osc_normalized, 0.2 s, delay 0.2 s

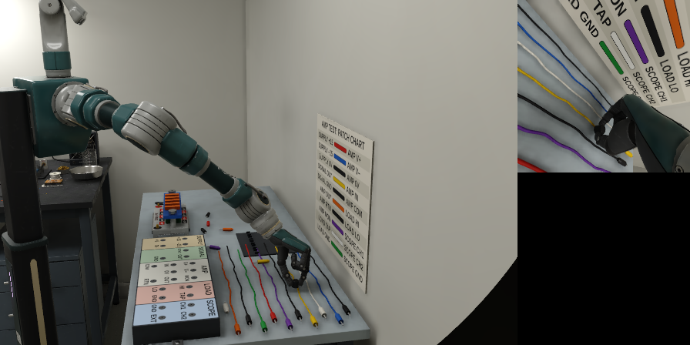R 367 -688 29, -17 -25 -95, 84 -55 0, 4, tips 15 33 124, 16 59 125, 6 44 64, -10 41 57, -22 41 52. Base. Camera -447 -1554 627, 61 75 -26, 78 -63 -1

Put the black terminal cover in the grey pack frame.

[0.003, 0.000, 0.135, 0.000, 0.000, 0.000, 1.00, 0.000, 0.000, 0.000, 0.000, 0.000, 0.000, 0.000, 0.000, 0.000, -0.006, 0.011, -0.004, 0.000, 0.000, 0.000, 0.000, 0.000, 0.000]
